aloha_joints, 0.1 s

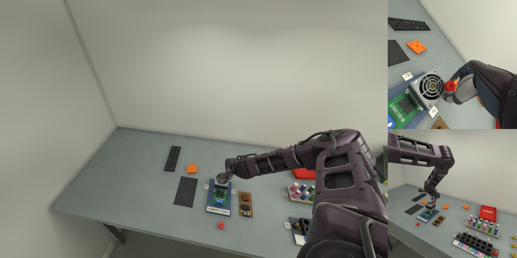R joints 74 64 -124 96 16 -38 105, 458 -356 109, 0 0 -100, 95 -31 0, 18, tips 13 18 104, 13 61 105, 6 37 60, -8 34 52, -18 32 48. Torso joints 880. Base. Camera 127 -38 759, 69 -30 -66, -41 -91 0
[1.288, 1.125, -2.159, 1.681, 0.273, -0.662, 1.825, 0.22, 0.013, 0.018, 0.104, 0.013, 0.061, 0.105, 0.006, 0.037, 0.060, -0.008, 0.034, 0.052, -0.018, 0.032, 0.048, 0.880, 0.000, 0.000, 0.000]

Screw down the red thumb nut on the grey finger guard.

[1.380, 1.137, -2.305, 1.537, 0.118, -0.165, 1.579, 0.22, 0.013, 0.018, 0.104, 0.013, 0.060, 0.105, 0.006, 0.037, 0.061, -0.008, 0.034, 0.053, -0.018, 0.032, 0.048, 0.881, 0.000, 0.000, 0.000]
